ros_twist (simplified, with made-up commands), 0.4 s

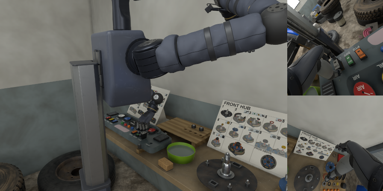R 490 -166 1439, 0 0 -100, 100 0 0, 96, tips 15 -12 123, 21 106 124, 4 106 125, -13 107 122, -28 104 102. L 230 240 948, 0 0 -100, 96 26 0, 23, tips 15 -21 124, 15 -72 125, 6 -45 62, -10 -43 56, -22 -42 51. Base. Camera -215 -793 1492, 39 88 -27, 91 -41 -3

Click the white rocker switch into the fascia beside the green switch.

right_twist: {linear: {x: 0.000, y: 0.000, z: 0.000}, angular: {x: 0.00, y: 0.00, z: 0.00}}
right_gripper: {position: 0.096}
right_thumb: {thumb_x: 0.000, thumb_y: 0.000, thumb_z: 0.000}
right_index: {index_x: 0.000, index_y: 0.000, index_z: 0.000}
right_middle: {middle_x: 0.000, middle_y: 0.000, middle_z: 0.000}
right_ring: {ring_x: 0.000, ring_y: 0.000, ring_z: 0.000}
right_little: {little_x: 0.000, little_y: 0.000, little_z: 0.000}
left_twist: {linear: {x: 0.000, y: 0.001, z: -0.027}, angular: {x: 0.02, y: -0.01, z: 0.00}}
left_gripper: {position: 0.007}
left_thumb: {thumb_x: 0.000, thumb_y: 0.000, thumb_z: 0.000}
left_index: {index_x: 0.000, index_y: 0.000, index_z: 0.000}
left_middle: {middle_x: 0.000, middle_y: 0.000, middle_z: 0.000}
left_ring: {ring_x: 0.000, ring_y: 0.000, ring_z: 0.000}
left_little: {little_x: 0.000, little_y: 0.000, little_z: 0.000}
cmd_vel: {linear: {x: 0.000, y: 0.000}, angular: {z: 0.000}}
